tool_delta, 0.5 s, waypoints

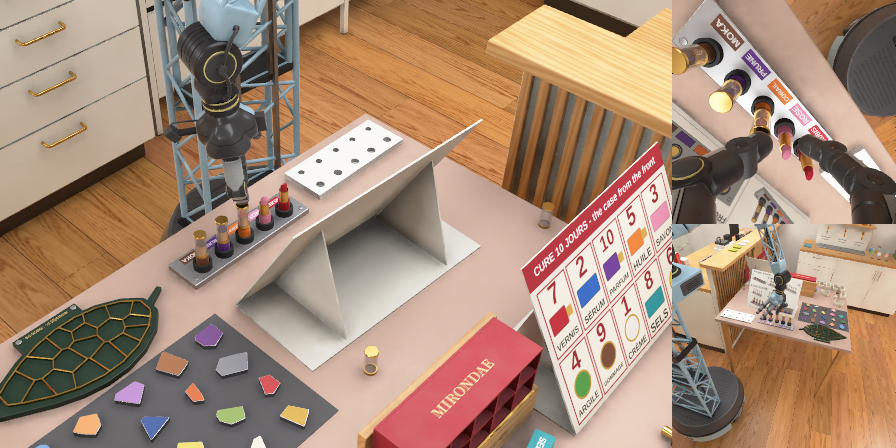R -147 1018 1204, 12 99 5, -8 -4 100, 24, tips 0 -23 173, 30 124 157, 0 24 178, -30 125 157. Base. Camera 1982, 1 68 74, 100 -2 0

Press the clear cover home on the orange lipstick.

R489504487498500499519t500485504i500500500m500504500r500500501 B500500500
